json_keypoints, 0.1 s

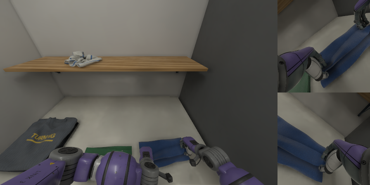R 368 -281 836, 7 1 -100, 99 10 7, 22, tips 15 27 124, 21 65 125, 4 65 125, -12 65 122. L 313 -49 836, 7 0 -100, -100 0 -7, 20, tips 15 -29 124, 21 -64 125, 4 -64 125, -13 -64 121. Base. Head 0 34. Camera 93 0 1452, 83 0 -56, 0 -100 0
{"right": {"points": [359.3, -281.9, 955.8, 347.0, -282.7, 834.6, 389.2, -278.4, 837.7], "thumb": [14.8, 27.5, 124.4], "index": [20.8, 65.0, 125.1], "middle": [3.8, 64.8, 125.1], "ring": [-12.4, 65.4, 121.6]}, "left": {"points": [304.6, -49.3, 955.4, 293.4, -49.0, 834.3, 333.0, -48.8, 837.1], "thumb": [14.6, -29.3, 124.3], "index": [21.3, -63.7, 125.3], "middle": [4.0, -64.2, 124.9], "ring": [-12.6, -64.1, 121.4]}, "base": [0.0, 0.0, 0.000], "head": [-0.001, 0.599]}

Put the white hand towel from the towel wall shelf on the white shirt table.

{"right": {"points": [356.0, -281.9, 955.9, 339.2, -283.2, 834.5, 389.0, -278.1, 837.9], "thumb": [14.8, 24.6, 124.4], "index": [20.9, 68.9, 125.1], "middle": [3.8, 69.1, 125.1], "ring": [-12.4, 69.7, 121.6]}, "left": {"points": [301.4, -49.6, 955.5, 285.1, -49.4, 834.1, 333.4, -49.2, 837.3], "thumb": [14.6, -26.7, 124.3], "index": [21.3, -68.1, 125.4], "middle": [4.0, -68.0, 124.9], "ring": [-12.6, -68.4, 121.3]}, "base": [-0.1, 0.0, 0.000], "head": [-0.003, 0.598]}
